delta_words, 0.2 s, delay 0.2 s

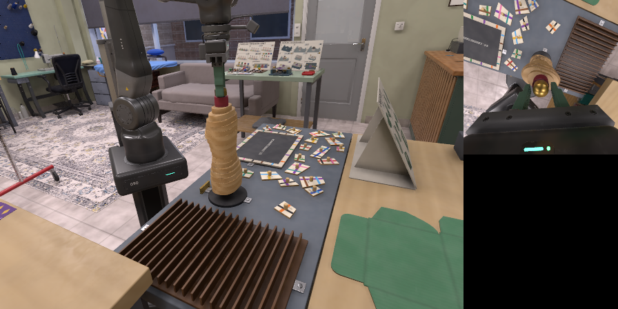R -36 138 685, 0 100 0, -5 0 -100, 41. Base. Camera 464, -2 43 90, 100 5 0

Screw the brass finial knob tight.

R right 0 ccw 6 open 5 B500500500
